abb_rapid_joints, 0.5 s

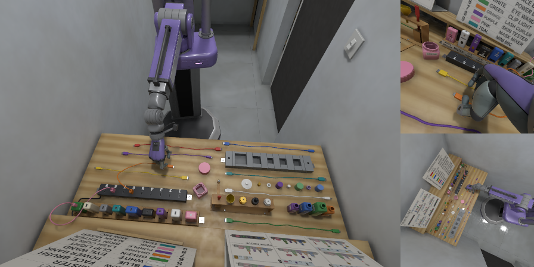R joints 14 72 25 17 -35 -3, 643 -85 47, 7 23 -97, 96 -28 0, 9, tips 18 28 103, 18 67 105, 6 36 87, -8 31 78, -18 32 70. Torso joints 692. Base. Camera 1053 48 891, -55 3 -83, 9 100 -2
MoveAbsJ [13.8,72.3,25.0,17.0,-35.2,-3.3], vmax, fine, tool0;
g_MoveTo 8.7;
Set_thumb [17.6,28.0,103.5];
Set_index [17.7,67.1,104.9];
Set_middle [6.3,36.1,86.5];
Set_ring [-8.5,31.0,78.2];
Set_little [-18.1,32.4,70.1];
Set_torso [692.0];
Set_base [0.0,0.0,0.0];

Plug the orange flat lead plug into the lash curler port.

MoveAbsJ [13.8,69.3,33.5,18.4,-32.4,-5.1], vmax, fine, tool0;
g_MoveTo 8.5;
Set_thumb [17.6,28.1,104.0];
Set_index [17.7,66.1,104.9];
Set_middle [6.3,35.9,86.4];
Set_ring [-8.4,30.8,78.4];
Set_little [-18.1,32.4,71.1];
Set_base [0.1,0.1,0.0];
